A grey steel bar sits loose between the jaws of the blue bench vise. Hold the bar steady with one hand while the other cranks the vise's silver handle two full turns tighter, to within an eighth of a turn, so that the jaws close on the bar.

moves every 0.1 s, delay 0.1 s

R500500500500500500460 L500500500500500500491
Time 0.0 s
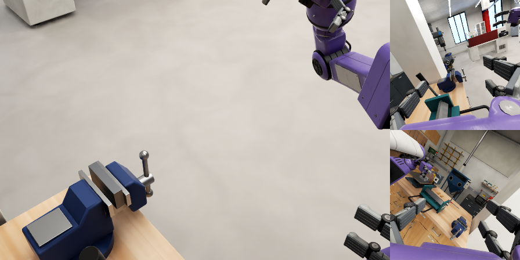C543 R553590436454507411416463540128e602666506 L539611316436507576577510564128e625672243

R496502498500501499460 L495500506501501499500e504490495
R489506495499502498460 L486501515503502498500e516464487
R482510491498504497500 L477502524505503497500e510450482
R477513488497506497460 L470504530507503497500e486457485
R475515486497506496460 L466505534508504496500e468464487
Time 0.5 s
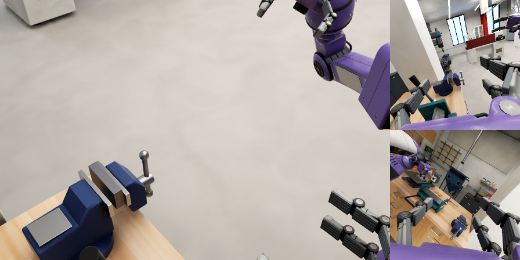C543 R547593433450506413417466545094e603667506 L532611324439505579579504561119e628658238

R474516486497506496460 L465505535509504495500
R475517486497506496460 L466506534509504494500
R477517486497506496469 L467507534508503494500
R479516487498505496500 L468507531508503494500
R481515489498504497500 L470508527507503494500
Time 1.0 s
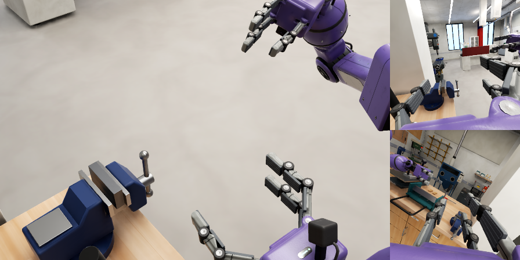C543 R533602425442506419420475555044e605668506 L513615343445499584583486554119e607639233

R482515490498504498500 L472508524506502494500
R484515491497504498500 L474509522506501494500
R486514492497504498500 L475509521505501495500
R486514492498504498500 L476509520505500494500
R486514492499503498500 L476510518505499493500
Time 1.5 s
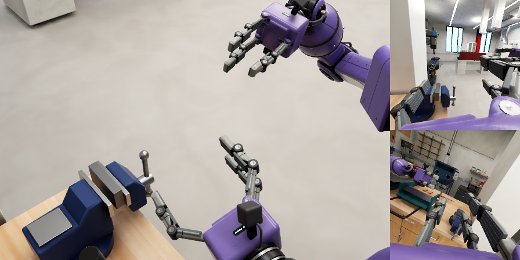C543 R524610419437505423423482562044e607668506 L498620356448495585583471548119e584632237

R487514493498503498500 L477511518504499493500
R487515493498503498500 L477511518504498494500
R488514494498503498500 L479511517503497494500
R490513495 L481511514502495494500
R491512496499502499500 L482511512501494494500
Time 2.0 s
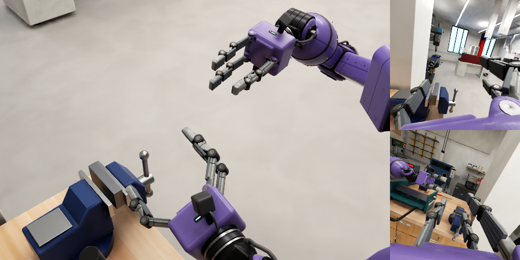C543 R517618415433505426426486566044e606667507 L486626366444495583576457549119e568627243

R491513496499503498500 L483511512501494493500
R490515495498503498500 L481511514500491493500
R488518495498503499500 L480513515498487492500
R487521496498503499500 L480513515497484492500
R486525496498503498500 L480513515495481491500
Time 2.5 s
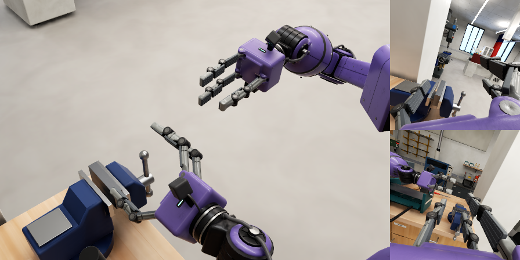C543 R511626413429504429429490570044e605670505 L475632373430503571560448561119e555619252

R485527496498503498500 L481512514494479491500
R485528497498503498500 L484509514493479491500
R487529499497503498500 L486508513493479491500
R488529500498503498500 L487506512493479491500
R488530500498502499500 L489505511493479491500
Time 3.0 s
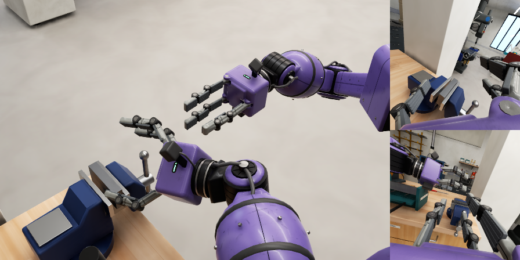C543 R503642411426504433433496574044e605681499 L466638380410522538523450583119e535614271

R488531501498502499500e508513492 L490504511494479490500
R489531502498502499500 L490504510495480489500
R489530503499502499500 L491504509495480489500
R489530504499501499500 L492504508495480489500
R489530504499501499500 L493504508496480489500e488493551
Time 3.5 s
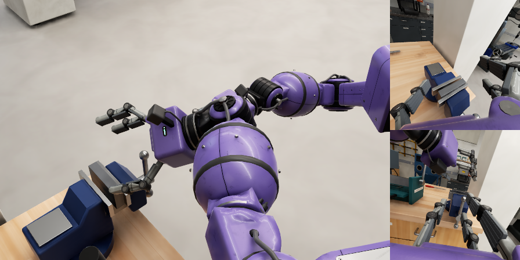C543 R497658412424503436436499576044e609689494 L460641384410543499480460589119e521609298

R488530504499501500500 L494505507498480488500e492493546
R488530503 L495506505499480487500e494498544
R486529501499500500500 L495507503499481487500e496500540
R483526498 L496506502500482487500e500492537
R482522496500499501500 L497507500501482488500e504484532
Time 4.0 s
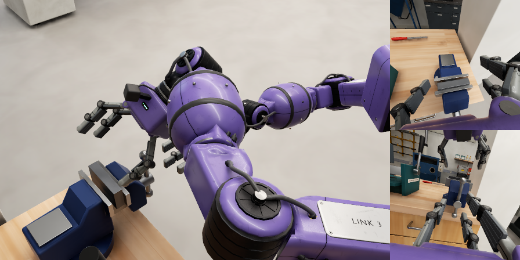C543 R489675413423501436436501577044e609687495 L457644387430562466440473575119e517607323

R483515493 L499507499502485490500e504487527
R486507493501499501500 L499503500503489493500e504489518
R493503495
hold
L501500500500500500500
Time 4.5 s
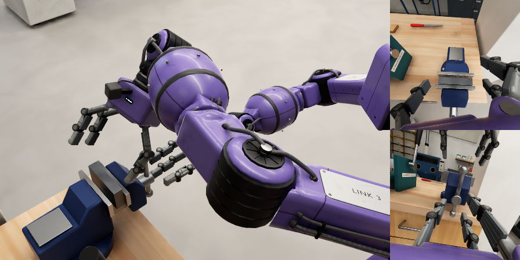C543 R482680410424500435435499576044e600684497 L456647387447572455422481560119e519601336

L500500500
hold
R497500497 L499504499
R490499489 L498512496
R483498483 L496520494
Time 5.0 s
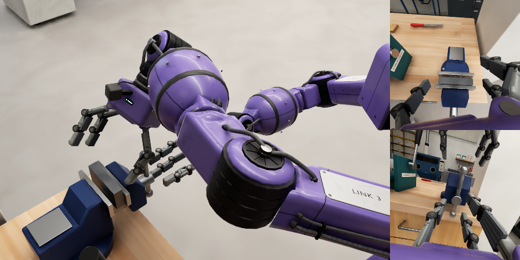C543 R481680409424500435435499576044e599685496 L456648387447572455422481560119e518601336

R482498484499499499500 L495520494
R486499489 L496514496
R494500495500500500500
L500501500
R501500500
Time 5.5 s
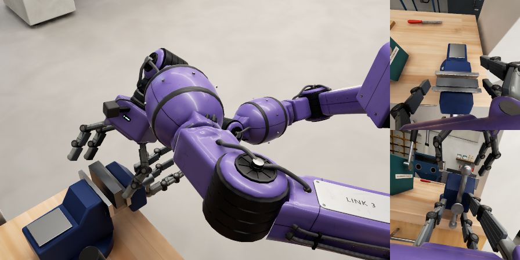C543 R475680403425500434434500575044e592692488 L454655385447572455422481560119e517606334

R500500500500500500468 L500500500500500500468
hold
hold
hold
hold
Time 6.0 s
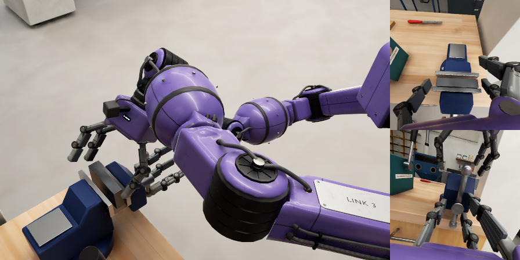C543 R475680403425500434434500575039e592692487 L454655385447572455422481560109e517606334

hold
hold
hold
hold
R501500499500500500490
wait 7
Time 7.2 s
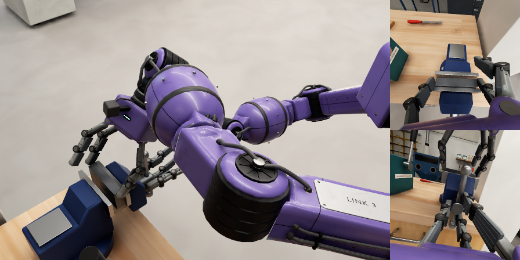C543 R474680403425500434434500575019e592692488 L454655385447572455423481560099e517606334

hold
hold
R501499499483500485500
R500498499466500470500e507524478
R500498500460501465500
R499498500459501464500 L500501499
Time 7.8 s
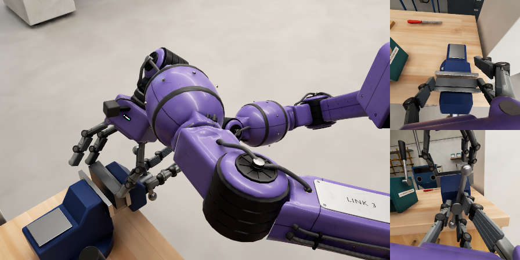C543 R474679403425500434440541568019e593697483 L454655385447572455423481560099e517606334

R499499501459501463500
R499499501459501463500
R498500501459501464500 L500501499
R498500502460501464500
R498501502460501463500
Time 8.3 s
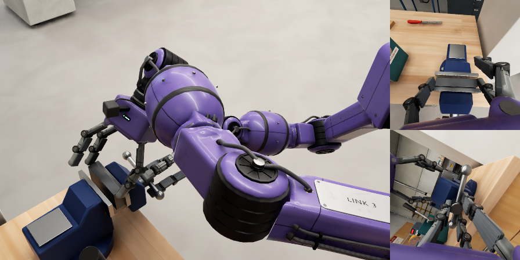C543 R474678403425499433491599508019e595708469 L454655385447572455423481560099e517606334

R498502502460501463500
R498503502461501463500 L500501499
R498504501461500463500
R499504501460500463500
R499505500460500463500
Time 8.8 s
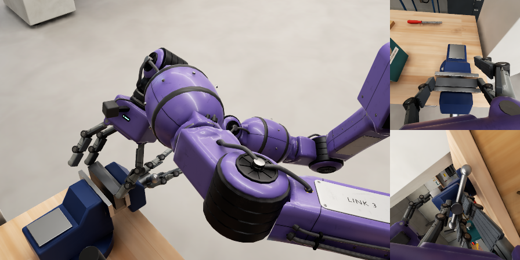C543 R473678404425499434551562441019e595714456 L454655384447572455423481560099e517606334

R499505500460499463500 L500501499
R500505499460499463500
R500506499460499463500
R501505498463499466524
R502505499477498479500
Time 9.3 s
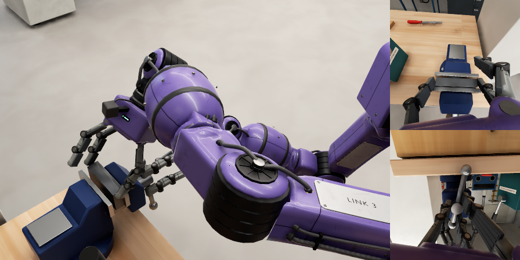C543 R473679404424499435561466428019e595718444 L454655384447572455423481560099e517606334

R503504499492498492500
L500501500
hold
hold
hold
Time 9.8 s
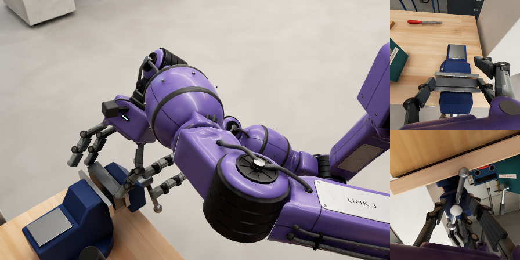C543 R473680404425500434557450435043e595719441 L454655384447572455423481560099e517606334

hold
hold
R509499508508500507500
R517499515518500516500
R515499514528500525500
R507499508536500532500
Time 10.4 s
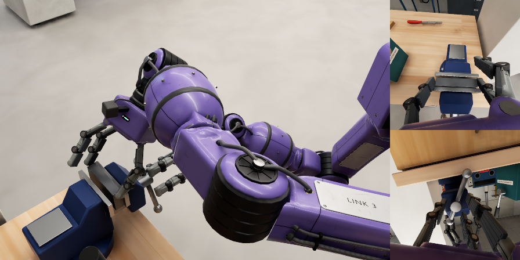C543 R477680407425500434562466429043e598719445 L454655384447572455423481560099e517606334

R502499502540500536500
R501498500542499537500
R501498500542500537500
R501499499541500536500
R501500499541500536500
